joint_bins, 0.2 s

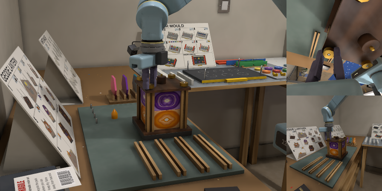R joints 40 35 29 96 -38 63 -147, 553 -185 179, 0 0 -100, -80 -60 0, 22. Torso joints 529. Base. Camera 804 655 406, -25 -92 -29, -97 26 0

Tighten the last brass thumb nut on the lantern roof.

115 124 110 130 143 123 201 60 128 128 128 128
